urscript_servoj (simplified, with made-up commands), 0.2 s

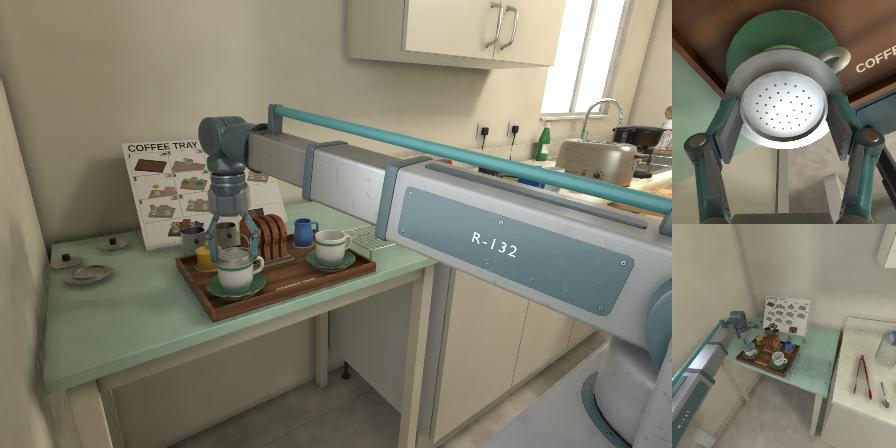R joints -16 97 113 113 0 -97 47, 704 190 97, 0 0 -100, -50 -86 0, 66. Torso joints 616. Base. Camera 20 427 398, 77 -55 -33, -58 -82 1
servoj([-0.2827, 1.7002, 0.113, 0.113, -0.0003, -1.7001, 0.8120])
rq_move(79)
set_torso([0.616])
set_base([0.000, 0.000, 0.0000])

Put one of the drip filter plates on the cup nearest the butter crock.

servoj([-0.2837, 1.6999, 0.114, 0.114, -0.0032, -1.7079, 0.8127])
rq_move(47)
